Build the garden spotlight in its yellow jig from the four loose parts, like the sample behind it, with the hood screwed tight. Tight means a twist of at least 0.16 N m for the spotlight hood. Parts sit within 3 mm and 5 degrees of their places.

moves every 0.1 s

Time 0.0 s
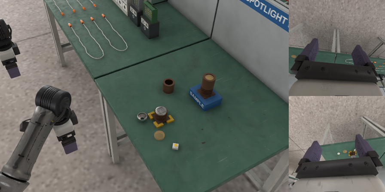C547 R439700386500600500451500587094e401687321 L367704474500600500451500587094e317691529

hold
B503500502
B511500508
B522500516
B533500525
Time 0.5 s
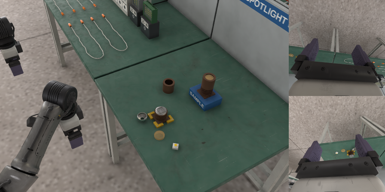C547 R444701394500600500449500586094e407687326 L370704479500600500449500586094e318691532

B543499533
B551497539
B558496543
B563494547
B567491550
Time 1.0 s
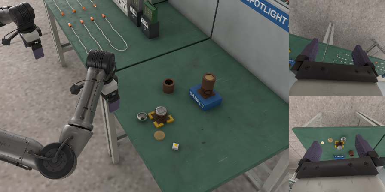C547 R470701433500600500436500577094e441687358 L383704506500600500436500577094e323691549

B568488552
B567486551
B564484549
B559483546
B552483542
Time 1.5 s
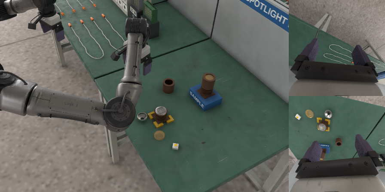C547 R496700478500600500423500564094e481687400 L398703535500600500423500564094e330691567

B544484536
B535486529
B526489521
B514493513
hold
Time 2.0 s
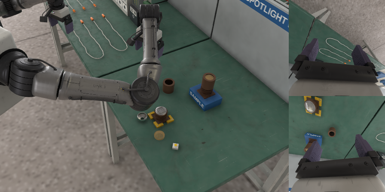C547 R506700498500600500418500558094e499687423 L403703547500600500418500558094e334691574

hold
hold
hold
hold
hold
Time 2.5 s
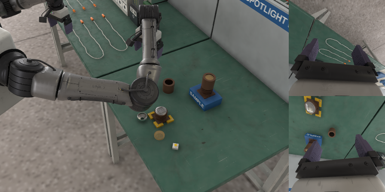C547 R505700498500600500418500558094e499687423 L402703546500600500418500558094e333691574

hold
hold
R501500500500500500460
R502502496500499500460
R503506492500499500460e502494487
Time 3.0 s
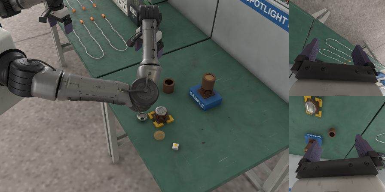C547 R505701497500600500418500557094e499687422 L402703546500600500418500558094e333691574

R505512484500498500500e503488476
R509517476500496500500e502486466
R513523468500495500460e499490459
R515528463500494500463
R515530460500493500500
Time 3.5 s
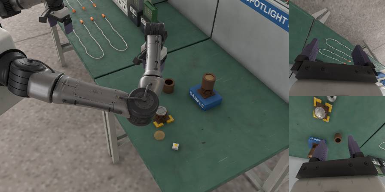C547 R511713482500600500413501550053e499682405 L402704546500600500418500558094e333691574

R515530459500493500500
R516530459500494500500
R516529459500494500500
R516529460500493500500
R516530460500493500500
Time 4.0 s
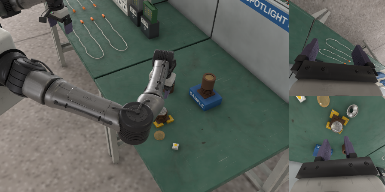C547 R519727462500600500408500540039e495677384 L402704546500600500418500558094e333691574

R516530459500494500500
R516530459500494500500
R516529459500493500500
R516530459500493500500
R516530460500494500500
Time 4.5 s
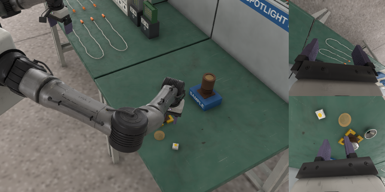C547 R528743441500600500404500528039e490670373 L402704546500600500418500558094e333691574

R515529461500494500500
R514525466500494500500
R511520472500496500500
R507514481500497500500
R504508489
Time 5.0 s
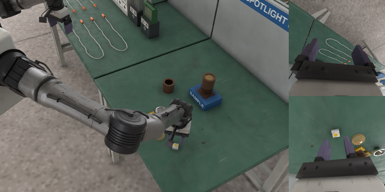C547 R534755425500600500402500520039e489668370 L402704546500600500418500558094e333691574

R502503495
R501501498
hold
hold
R500504501
R500508501
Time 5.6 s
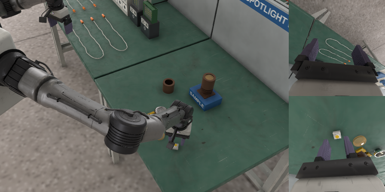C547 R535756423500600500402500519039e489668370 L402704546500600500418500558094e333691574

R499514502500499499500
R499518502
R500519501
R501516501
R500512500
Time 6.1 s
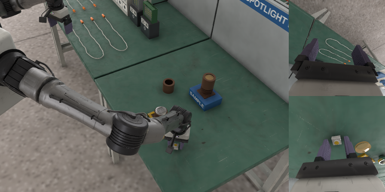C547 R535765424500600500402500518039e490673373 L402704546500600500418500558094e333691574

R500509500
R500505500
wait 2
R500500500500500500478
hold
R500500500
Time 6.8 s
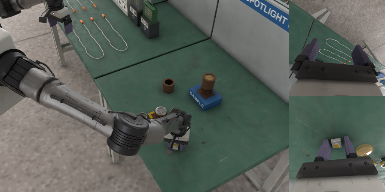C547 R535767424501600500402501518039e490675373 L402704546500600500418500558094e333691574

hold
hold
hold
hold
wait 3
R500496500
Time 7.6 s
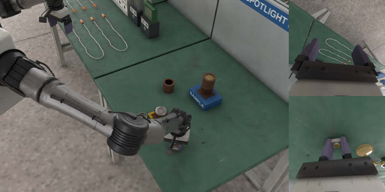C547 R535767424501600500402501518023e490675373 L402704546500600500418500558094e333691574

R500491500500501500500
R499484502500505500500
R498480506500509500500
R496477514500514500500
R492476522500517501500
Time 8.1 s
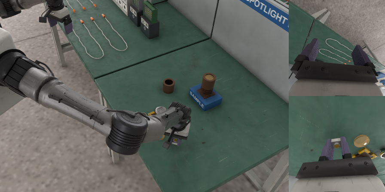C547 R534760426501600500404501528023e489671372 L402704546500600500418500558094e333691574

R489477529500518501500
R487480534500518500500
R487482538500518500500
R486483539500518500500
R486484539500519500500
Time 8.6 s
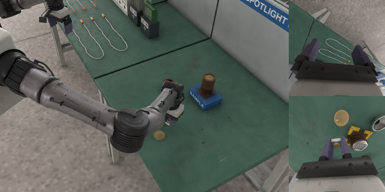C547 R528749442500600500418500557023e491675376 L402704546500600500418500558094e333691574

R486486538500519500500
R487490536500518501500
R489495532500517500500
R492502524500516500500
R494508515500513500500
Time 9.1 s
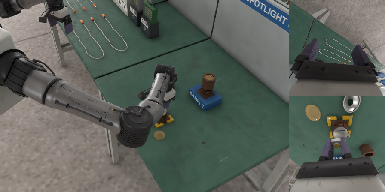C547 R521744461500600499441501581023e494683386 L402703546500600500418500558094e333691574

R497510507500509500500
R499509502500505500500
R500505500501503500500
R500502500
R500500500500500500500
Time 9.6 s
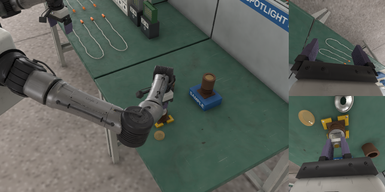C547 R520748464500600500452500588023e494685388 L402704546500600500418500558094e333691574

hold
R500501500
R501506500
R501510500500499500500
R501512500
R501511500
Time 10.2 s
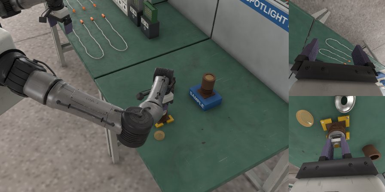C547 R520751464500600500451500587023e494687389 L402704546500600500418500558094e333691574

R500508500
R500505500
R500503500
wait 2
R500501500500500500514
R500501500500500500513
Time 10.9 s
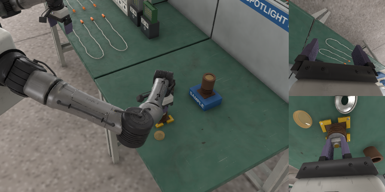C547 R520753464500600500451500587023e494688389 L402704546500600500418500558094e333691574

hold
hold
hold
hold
R500497500
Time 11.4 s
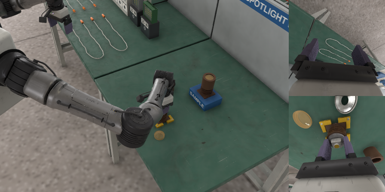C547 R520754464500600500451500587036e494688389 L402704546500600500418500558094e333691574

R500492500
R499482499500500500525
R497472499
R492471499
R484480499
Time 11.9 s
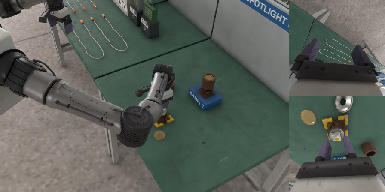C547 R519744463500600500451500587036e494684387 L402704546500600500418500558094e333691574

R475495497
R466512496
R463523495
R466527496
R475524498
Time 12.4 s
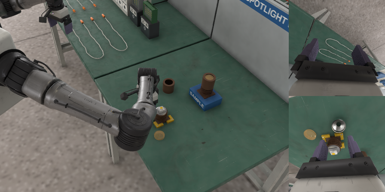C547 R503749461500600500451501587061e493683383 L402704546500600500418500558094e333691574

R486519499
R494511499e500502502
R499504500e501498502
hold
hold
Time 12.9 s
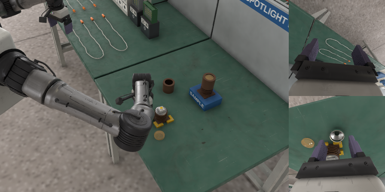C547 R499755461500600500451500587061e493685383 L402703546500600500418500558094e333691574

hold
R500503500
R500508500
R500514500
R500518500
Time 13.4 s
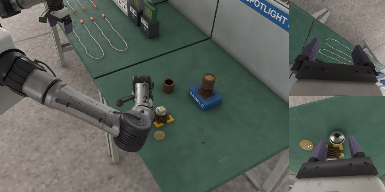C547 R499759461500600500451500587061e493686384 L402704546500600500418500558094e333691574

R500519500
R500516500
R500512500
R500509500
R500506500
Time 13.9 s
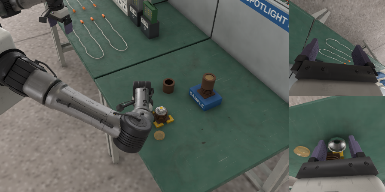C547 R499766461500600500451500587061e492690385 L402704546500600500418500558094e333691574

hold
hold
R500499500500500501477
hold
hold
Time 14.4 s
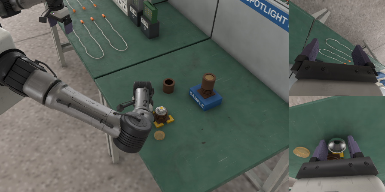C547 R499766461499600500451500587052e492690386 L402704546500600500418500558094e333691574

hold
hold
hold
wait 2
R500496500
R500490500500499500500
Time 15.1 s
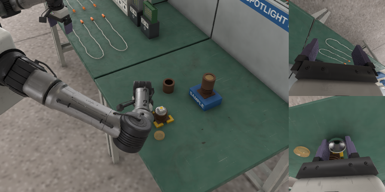C547 R499766461499600500451500587045e492690385 L402704546500600500418500558094e333691574

R501480500500496500500
R502471500500492500500
R504462501500489500500
R507456501500487500500
R513459501500486500500
